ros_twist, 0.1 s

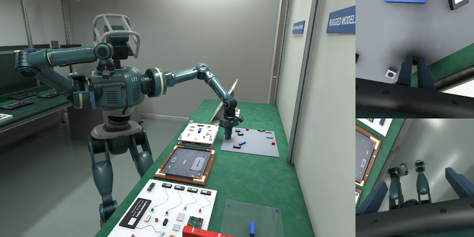R 392 -141 344, 0 0 -100, 0 -100 0, 110. L 300 574 24, 0 1 -100, 2 -100 -1, 12. Base. Camera 1384 -361 616, -83 45 -32, 47 88 0

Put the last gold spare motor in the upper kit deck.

right_twist: {linear: {x: 0.000, y: 0.000, z: 0.000}, angular: {x: 0.00, y: 0.00, z: 0.00}}
right_gripper: {position: 0.110}
left_twist: {linear: {x: -0.018, y: -0.082, z: 0.089}, angular: {x: 0.00, y: 0.00, z: 0.00}}
left_gripper: {position: 0.000}
cmd_vel: {linear: {x: 0.000, y: 0.000}, angular: {z: 0.00}}
